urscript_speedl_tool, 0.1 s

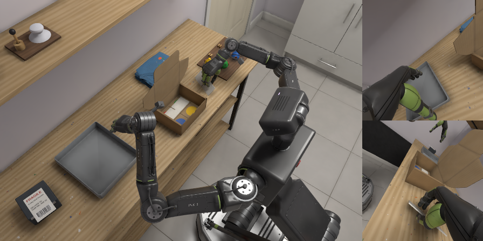R 184 1169 1062, -8 99 -9, -79 -12 -60, 17, tips 15 31 124, 23 63 125, 6 63 125, -10 40 66, -22 39 59. L -170 1008 638, 0 100 0, 80 0 -61, 96, tips 15 12 123, 21 -106 124, 4 -106 125, -13 -107 122, -28 -104 102. Base. Camera 2015, 2 82 57, 100 -3 0

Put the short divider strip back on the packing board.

speedl(in_tool([0.004, 0.015, 0.002, 0.00, 0.00, 0.00]), a=5) # right
rq_move(223) # right
set_thumb([0.000, 0.039, 0.000]) # right
set_index([0.000, -0.049, 0.000]) # right
set_middle([0.000, -0.048, 0.001]) # right
set_ring([0.000, 0.000, 0.000]) # right
set_little([0.000, 0.000, 0.000]) # right
speedl(in_tool([0.000, 0.000, 0.000, 0.00, 0.00, 0.00]), a=5) # left
rq_move(0) # left
set_thumb([0.000, 0.000, 0.000]) # left
set_index([0.000, 0.000, 0.000]) # left
set_middle([0.000, 0.000, 0.000]) # left
set_ring([0.000, 0.000, 0.000]) # left
set_little([0.000, 0.000, 0.000]) # left
set_base([0.000, 0.000, 0.00])
